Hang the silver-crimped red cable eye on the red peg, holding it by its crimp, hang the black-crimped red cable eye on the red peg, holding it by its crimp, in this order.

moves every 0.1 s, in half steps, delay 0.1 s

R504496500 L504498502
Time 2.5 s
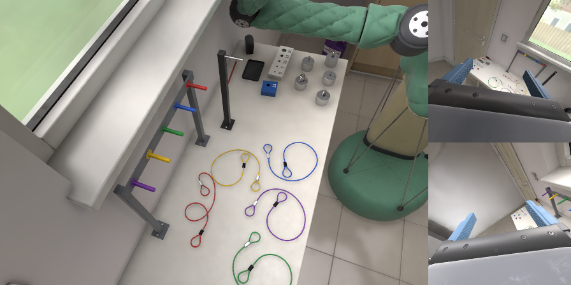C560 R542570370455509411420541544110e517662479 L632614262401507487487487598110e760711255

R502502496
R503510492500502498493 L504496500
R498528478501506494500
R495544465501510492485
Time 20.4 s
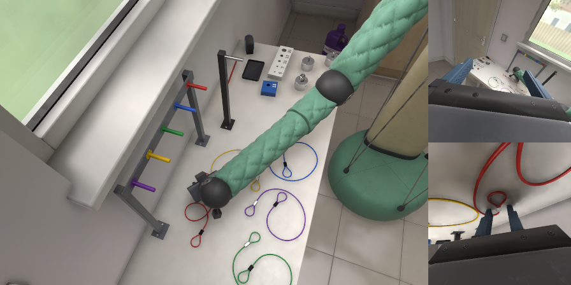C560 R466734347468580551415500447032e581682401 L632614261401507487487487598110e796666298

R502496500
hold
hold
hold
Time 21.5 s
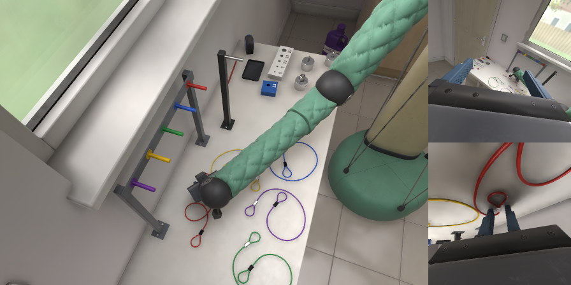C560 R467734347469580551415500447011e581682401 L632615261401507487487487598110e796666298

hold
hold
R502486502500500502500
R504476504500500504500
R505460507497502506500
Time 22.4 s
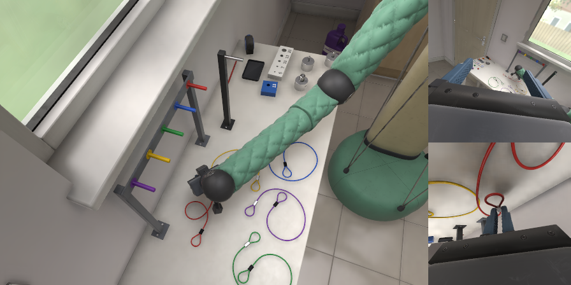C560 R468724349465579550414493450010e583685405 L632614262401507487487487598110e796666298

R528428525491516529500
R531428527489516533500e531520527
R531430529489518533500e529518527
R531430529489518533500e530516521
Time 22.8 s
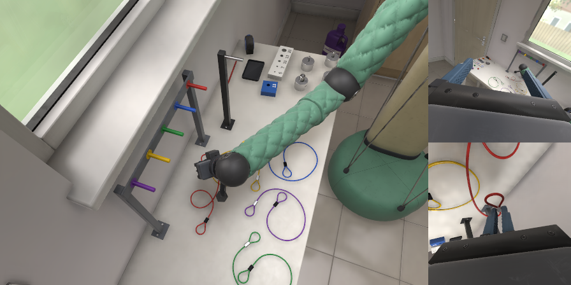C560 R473709354454575548413471461010e591690411 L632614262401507487487487598110e796666298

R531430529489518533500e528514517
R531430529489518533500
R531430531489518533500
R531430531488518535500
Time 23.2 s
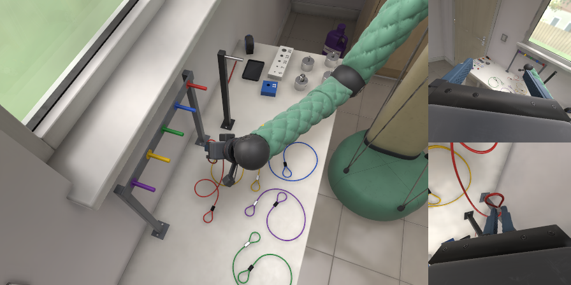C560 R480693361442566548419446477010e600694418 L632615261401507487487487598110e796665298

R531432531488518535500e521510514
R527436531489518533500e515506514
R523440532489520533500e515506512
R519446534489520533500
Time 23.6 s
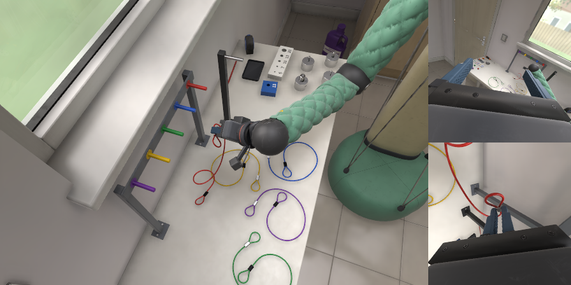C560 R486679367434555551433426493010e605696423 L632614261401507487487487598110e796665298

R517446534488518535500
R519446534488518535500
R521448534488518535500e511504511
R519448534489518533500e505502509
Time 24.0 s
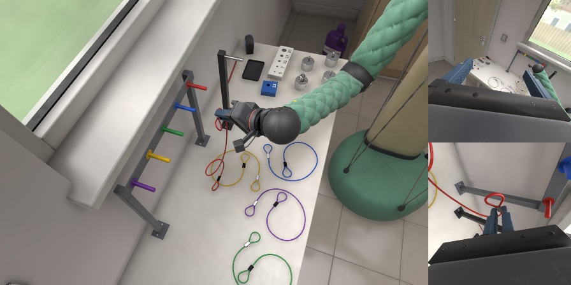C560 R489668374429543556453412508010e609698426 L632615261401507487487487598110e796666298

R519446534489518533500e522504486
R515448534489518533500e536506463
R509452529489518533500e521502470
R497456526491516529500
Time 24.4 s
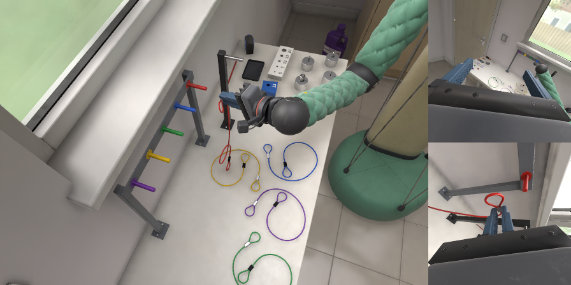C560 R493658381428531562477405521010e615699423 L632614262401507487487487598110e796665298

R490462521494512523500
R486474515494508516500
R489484511495506512500
R493492505
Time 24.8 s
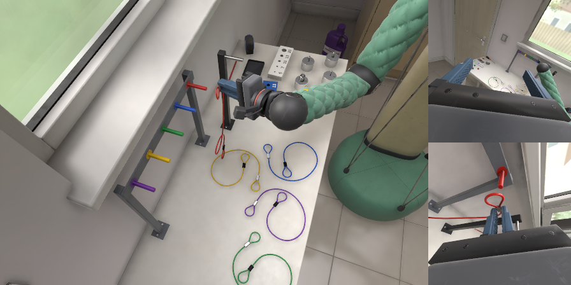C560 R490651384429523566494404527010e612698422 L632615261401507487487487598110e796665298

hold
hold
hold
hold
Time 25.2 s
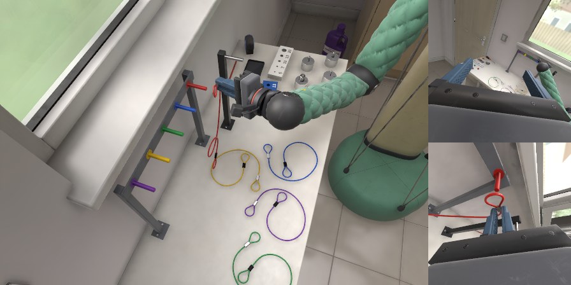C560 R490651384429522567496404528010e612698422 L632615261401507487487487598110e796665298

hold
hold
hold
hold
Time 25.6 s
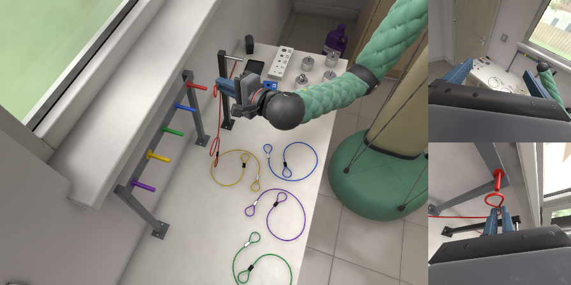C560 R490651384429523566496404528010e612698422 L632615261401507487487487598110e796665298

R502498502
hold
hold
hold
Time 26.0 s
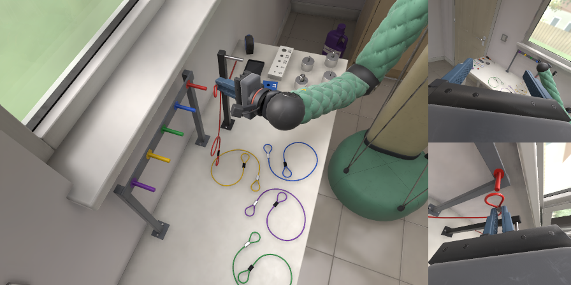C560 R490651384429523566496404528010e612698422 L632615261401507487487487598110e796665298

R500498502
hold
hold
hold
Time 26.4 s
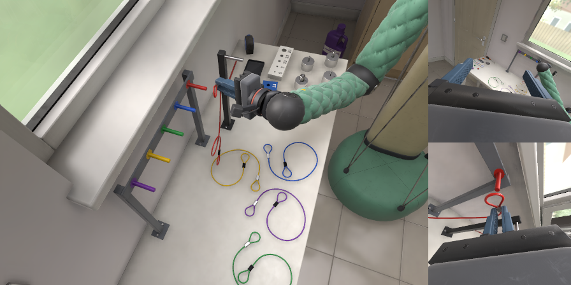C560 R490651384429523567496404528010e612698422 L632615261401507487487487598110e796665298

hold
hold
hold
hold
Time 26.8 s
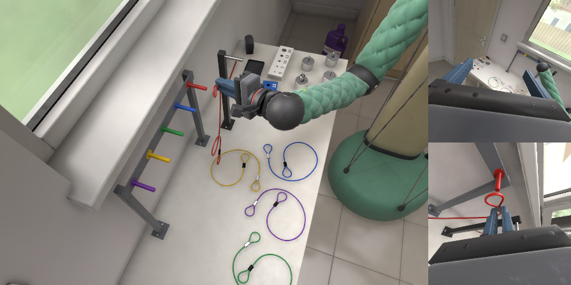C560 R490651384429523566496404528010e612698422 L632615261401507487487487598110e796665298

hold
hold
hold
R500496504504500498500
R493492507508500497500
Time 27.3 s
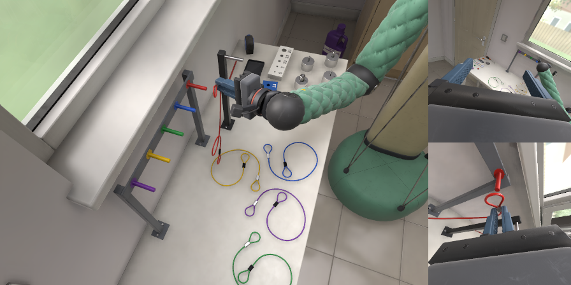C560 R490651384429522567496404528010e612698422 L632615261401507487487487598110e796665298

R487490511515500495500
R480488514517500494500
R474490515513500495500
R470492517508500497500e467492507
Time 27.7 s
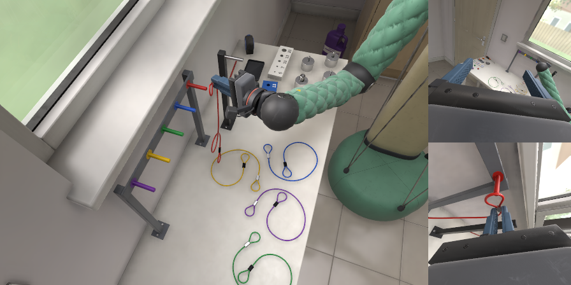C560 R485649387430518569492402517010e608697424 L632615261401507487487487598110e796665298

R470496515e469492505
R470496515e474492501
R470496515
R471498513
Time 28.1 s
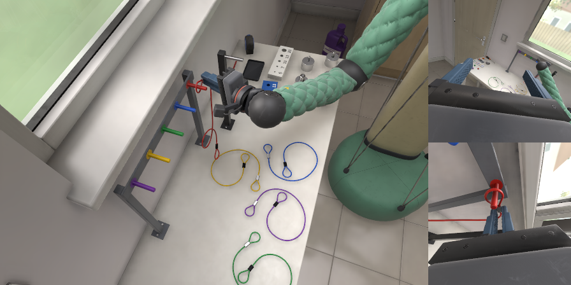C560 R479649389430517569491402515010e603696426 L632614261401507487487487598110e796665298

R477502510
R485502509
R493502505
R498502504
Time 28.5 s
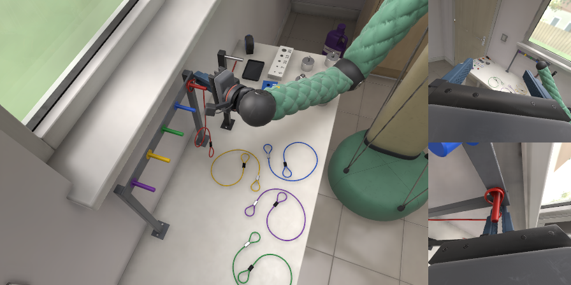C560 R475650391430517569491402515010e601695426 L632615261401507487487487598110e796665298

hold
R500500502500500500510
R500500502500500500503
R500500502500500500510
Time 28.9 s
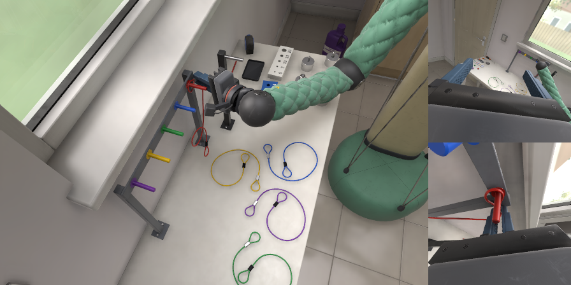C560 R475651391430517569491402515015e601695426 L632615261401507487487487598110e796665298

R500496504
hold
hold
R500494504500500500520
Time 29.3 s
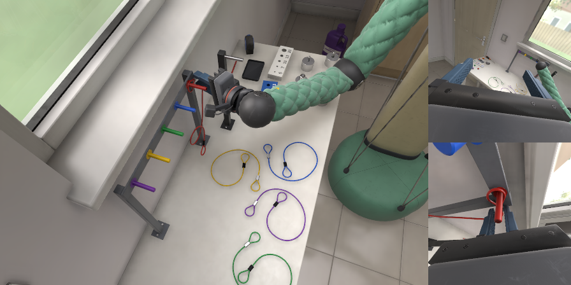C560 R475651391430517569491402515020e601695426 L632615261401507487487487598110e796665298

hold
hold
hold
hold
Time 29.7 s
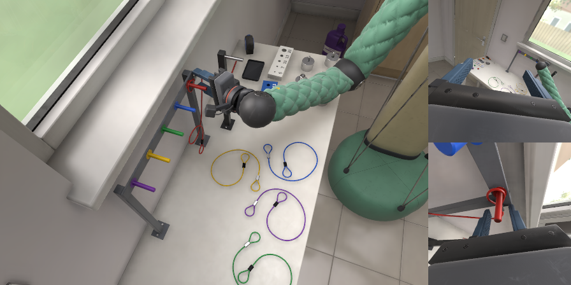C560 R475651391430517569491402515039e601695426 L632614261401507487487487598110e796665298

hold
hold
hold
hold
